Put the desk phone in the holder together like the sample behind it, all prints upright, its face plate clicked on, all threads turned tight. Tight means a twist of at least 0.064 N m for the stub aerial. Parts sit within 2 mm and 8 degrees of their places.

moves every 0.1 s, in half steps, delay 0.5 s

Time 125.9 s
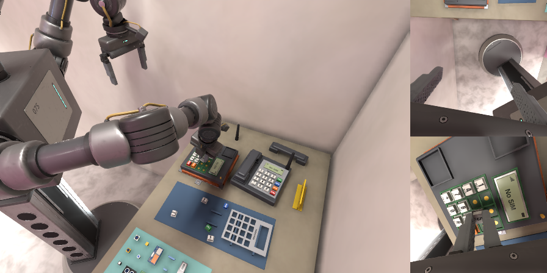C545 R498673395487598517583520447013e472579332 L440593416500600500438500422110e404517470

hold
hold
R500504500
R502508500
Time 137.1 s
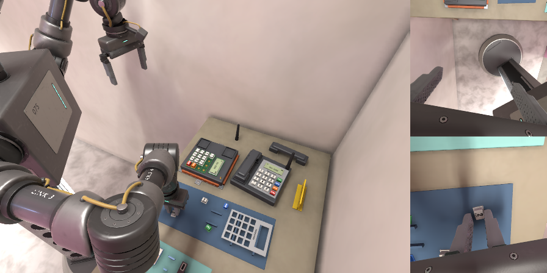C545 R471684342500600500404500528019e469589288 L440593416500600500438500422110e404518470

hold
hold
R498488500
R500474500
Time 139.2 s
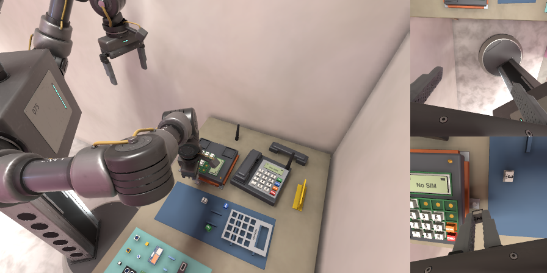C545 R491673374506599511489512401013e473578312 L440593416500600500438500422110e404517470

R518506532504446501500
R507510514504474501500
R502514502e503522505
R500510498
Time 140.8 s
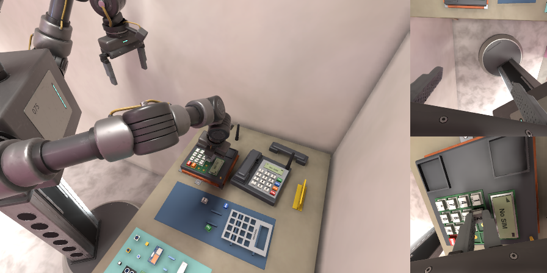C545 R503675395485597518587521456013e472581340 L440593416500600500438500422110e404517470

R500506498
R500506498
hold
hold
R500506498500500500506
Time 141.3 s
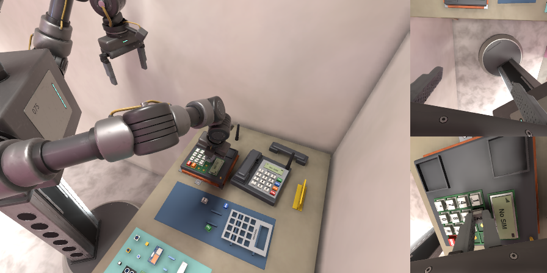C545 R504676395485597517587521456013e472582340 L440593416500600500438500422110e404517470

hold
R500504498
hold
hold
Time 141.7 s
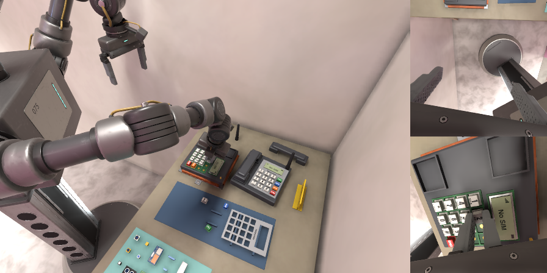C545 R504677394486597517587521456013e472582340 L440593416500600500438500422110e404517470

hold
hold
hold
hold
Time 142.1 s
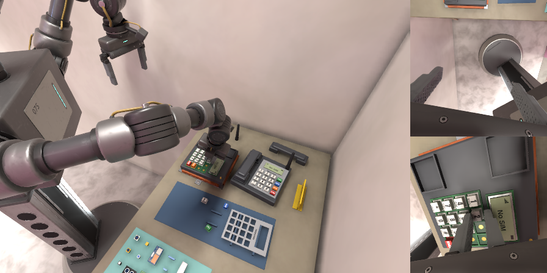C545 R504678394485597517587521456019e472583340 L440593416500600500438500422110e404517470

hold
R498500502
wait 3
R500492500
R500486500
R501482496
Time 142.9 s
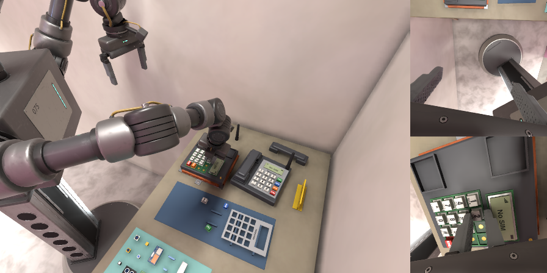C545 R504677394486597517587521456019e472582340 L440593416500600500438500422110e404517470

R503484488
R513490458497498497500
R524496425491498492500e507496457
R533500395488498489500e510500437
R534500382488498489500e508498426
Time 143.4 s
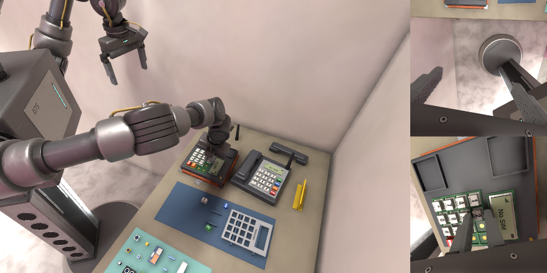C545 R504676394486597517587521456019e472582340 L440593416500600500438500422110e404517470

R537502377486498489500e505498429
R536504379486498489500e503502431
R533516384486498489500e503512439
R531530396488498491500e502524443
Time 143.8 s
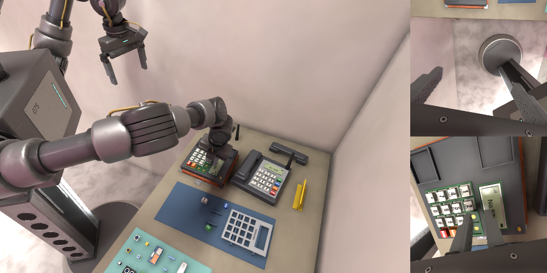C545 R506674387488598514588517456019e472579335 L440593416500600500438500422110e404517470

R519534430491498494500e503530466
R512528464e502522482
R503516488
R500506498
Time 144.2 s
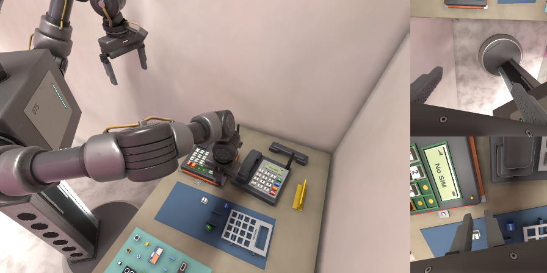C545 R513675364495600506590507456019e473580321 L440593416500600500438500422110e404517470

hold
hold
hold
R500512500
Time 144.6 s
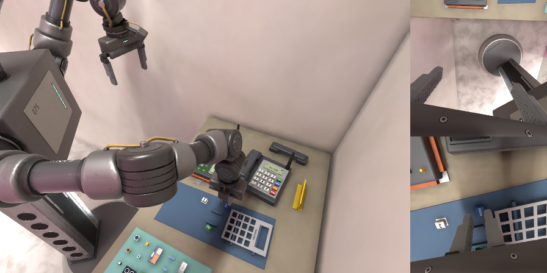C545 R517680349499600500590501457019e474584313 L440593415500600500438500422110e404517470

R500524500
R500528500
R500522500
hold
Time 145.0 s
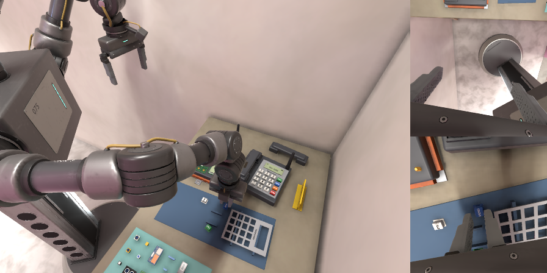C545 R517681349500600500590500457019e474585313 L440593416500600500438500422110e404517470

R498504500500500498492
hold
hold
hold
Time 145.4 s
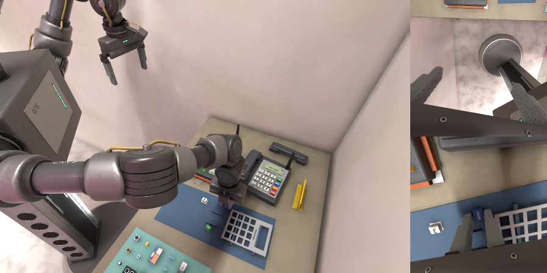C545 R517685349500600500590500457019e474587314 L440593416500600500438500422110e404517470

R502498500
R502486500
R500472500500502500500
R495454505500512500500
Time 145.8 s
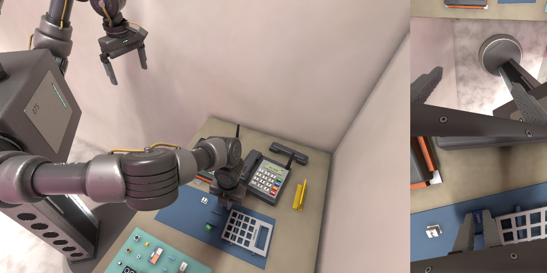C545 R517686349500600500590500457013e474588313 L440593416500600500438500422110e404517470

R492444510498528500500
R485446523496558499500
R478458534494586499500
R473478541492602498500
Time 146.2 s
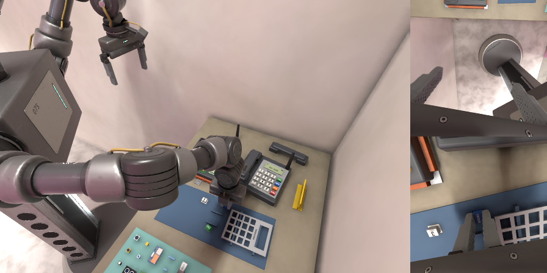C545 R518685349500600500590500457013e474588313 L440593416500600500438500422110e404517470

R470492543492608498500e501496541
R468500542492610500500e500492549
R468500542491610502500e497488551
R468500542493610505500e498496549
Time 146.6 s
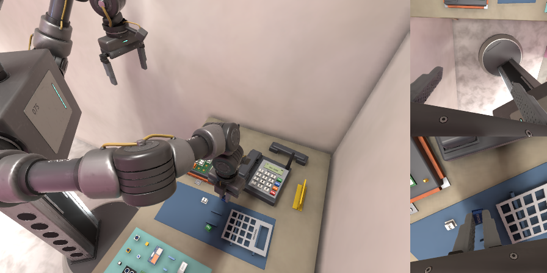C545 R515675351501600498576498435013e473582313 L440593416500600500438500422110e404517470

R470498543493610505500e497498542
R470498545494612507500e498504538
R468500546494612507500e498506528
R468500546496610507500e499504514
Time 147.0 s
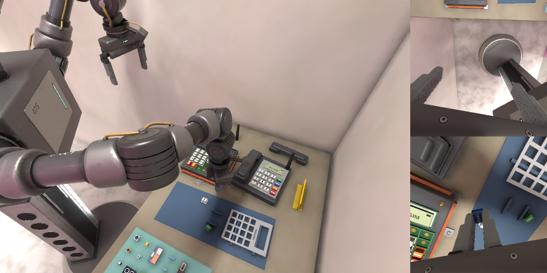C545 R510673360498600493513493401013e474581320 L440593416500600500438500422110e404517470

R468500546498610508500e501508504
R469500547500610508500e503510486
R469500547500612508500
R471500547502610509500
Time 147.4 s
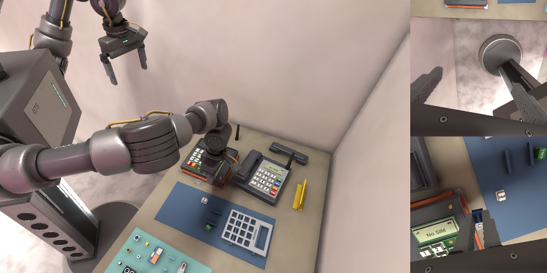C545 R504673368489599494443489418013e473581329 L440593416500600500438500422110e404517470

R476500546505602507500
R482502535503578505500
R489504522503550503500
R494510511502526502500
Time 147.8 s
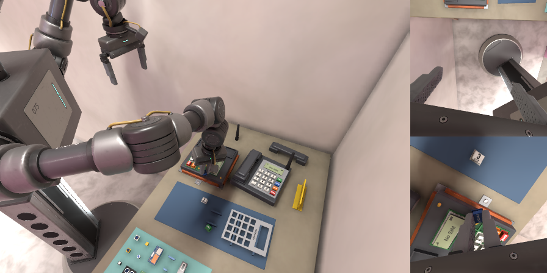C545 R498673377483598503404484478013e473583330 L440593416500600500438500422110e404517470

R497514503
R500512502
R500506500
hold
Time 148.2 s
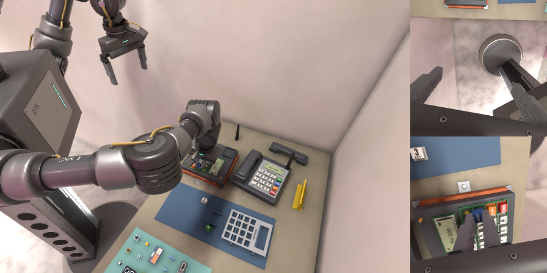C545 R493673385485598515409480537013e475589323 L440593416500600500438500422110e404517470

hold
hold
R500504500
R500508500
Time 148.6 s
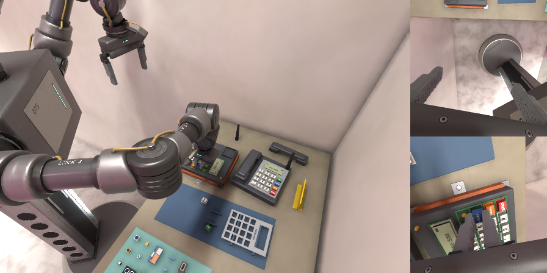C545 R493675386485597517413479544013e475592322 L440593416500600500438500422110e404517470

R500510500
R500506498
R500504498
R501504496
hold
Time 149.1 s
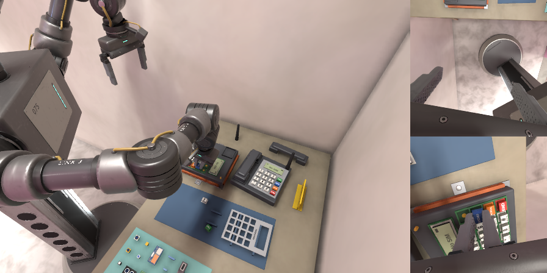C545 R493676386485597517413479544013e475592322 L440593416500600500438500422110e404517470

R500502498500500500506
hold
hold
hold
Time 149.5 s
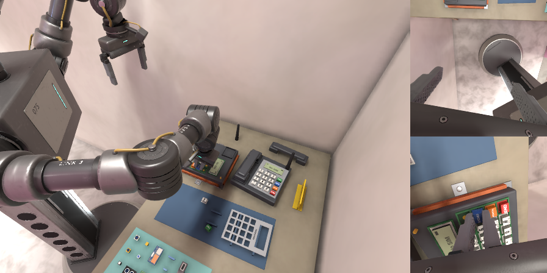C545 R493677386485597517412479543013e475593322 L440593416500600500438500422110e404517470

hold
hold
R500492500
R500486500
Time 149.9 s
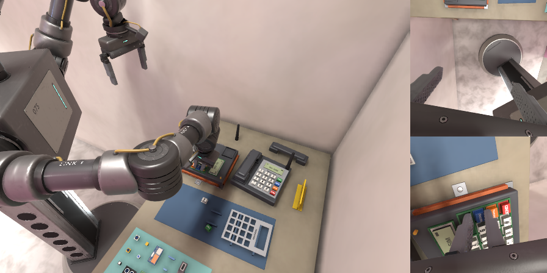C545 R493678386485597517412479543019e475594322 L440593416500600500438500422110e404517470

R501482496500500498500
R501484488498500498503
R506490462493500494500e498474479
R510496433488500491500e497462467
R516500405485500486500e495460448
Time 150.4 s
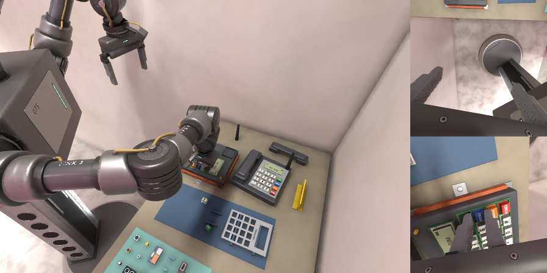C545 R493677386485597517412479543019e475594322 L440593416500600500438500422110e404517470

R517504393485498486500e493472437
R517518393483498486500
R516530405484500488500
R512534437490500492500
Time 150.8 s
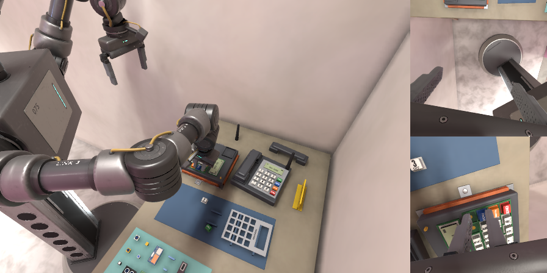C545 R493674383487598516412481544022e475591320 L440593416500600500438500422110e404517470

R505528466495500495500
R500516490
hold
hold
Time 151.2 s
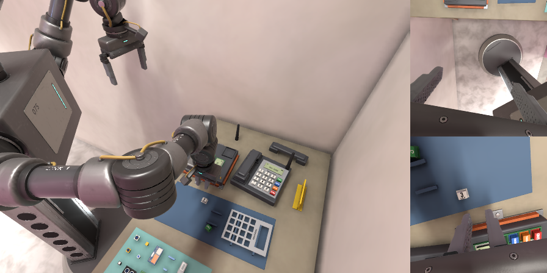C545 R497676361497600504411496544022e473585309 L440593415500600500438500422110e404518471

hold
hold
R500512500
R500524500
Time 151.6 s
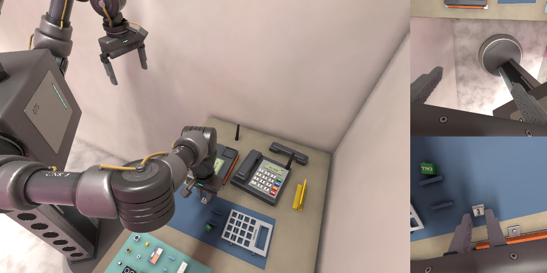C545 R498681355500600500411500545022e473588304 L440593416500600500438500422110e404517470

R500530500
R502522500
hold
R500504500500500500492
hold
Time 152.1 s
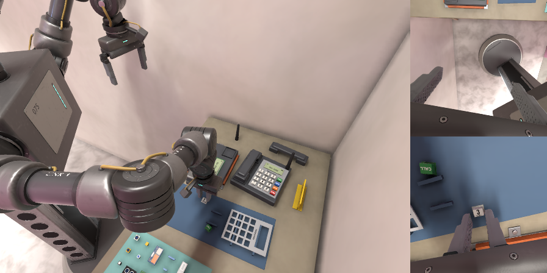C545 R498682355500600500411500545022e473588305 L440593416500600500438500422110e404517470

hold
hold
R500498500
R500486500
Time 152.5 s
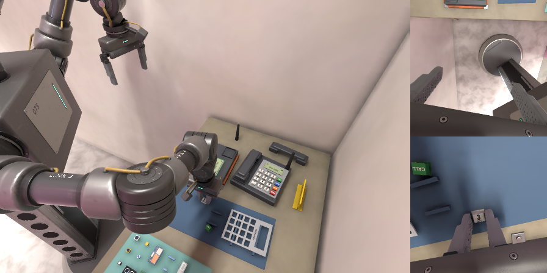C545 R498686355500600500411500545022e473591305 L440593416500600500438500422110e404517470

R500472502500498500500
R500454508498488498500
R502444519499474496500
R503446542502446492500e498450528
R505458560502420490500
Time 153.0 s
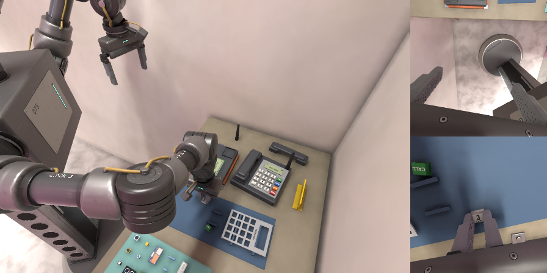C545 R498686355500600500410500545016e473591305 L440593416500600500438500422110e404517470

R506476575504404489500
R505490579506400489500
R505498579508400490500
R505500579510398490500e500492537
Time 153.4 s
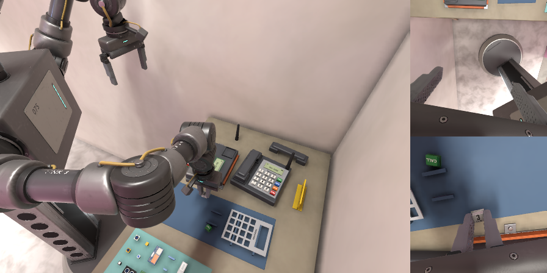C545 R499677357502600500406502534016e473586306 L440593416500600500438500422110e404517470

R504500577512398492500e500494539
R500500574513404495500e499494535
R500502555511426496500
R498504536509454498500
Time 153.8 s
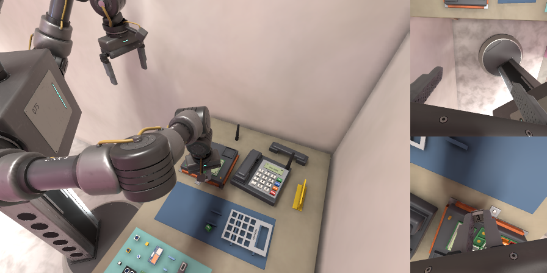C545 R500673371507600506405509472016e473580314 L440593416500600500438500422110e404517470

R501510515504478499500
R499514506502492500500
R500512500
hold
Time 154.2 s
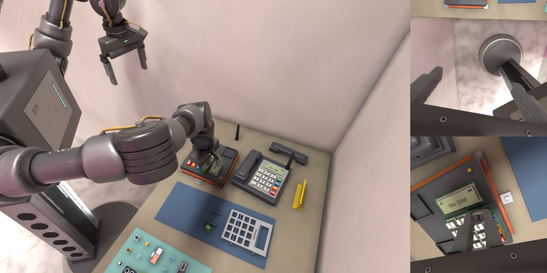C545 R500673386503598518442517420016e473579322 L440593416500600500438500422110e404517470

hold
hold
hold
R498502498
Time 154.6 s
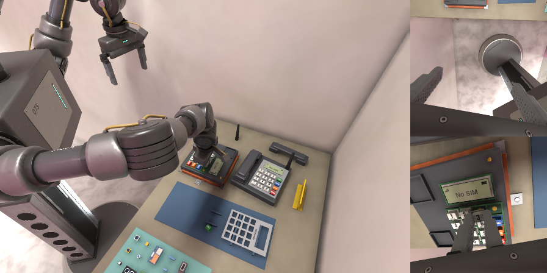C545 R500675389501598521455519413016e473580324 L440593416500600500438500422110e404518470

R498506498
R500508498
R500508500
R500506498
R500504498500498500500
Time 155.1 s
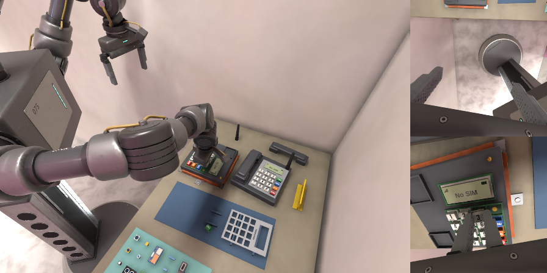C545 R500675389501598521454519413016e473581324 L440593416500600500438500422110e404518470

R500502498
R500502498500500500506
hold
hold
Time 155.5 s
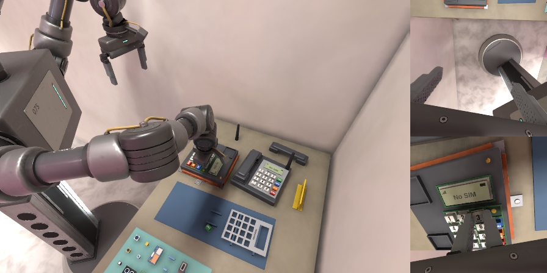C545 R500677389501598521454519413016e474581324 L440593416500600500438500422110e404518470

hold
hold
hold
hold
